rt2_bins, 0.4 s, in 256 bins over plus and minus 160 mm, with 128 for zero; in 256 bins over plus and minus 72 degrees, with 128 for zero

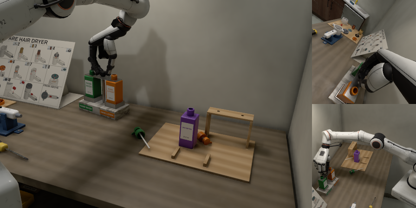R 698 372 1001, 0 1 -100, -35 94 1, 21, tips 21 43 176, 34 86 179, 9 85 179, -14 57 94, -30 55 85. Base. Camera 61 -552 1306, 67 65 -37, 71 -71 4

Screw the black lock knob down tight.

0 127 128 128 127 129 93 246 128 132 127 128 126 127 128 127 127 128 128 123 129 129 123 128 128 128
